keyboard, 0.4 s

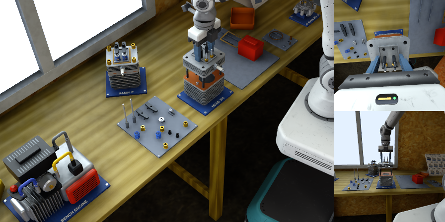R 64 1049 1210, 0 100 0, 71 0 70, 54. Base. Camera 1247, -4 74 67, 100 6 0

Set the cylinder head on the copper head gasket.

> a1 f3 x10
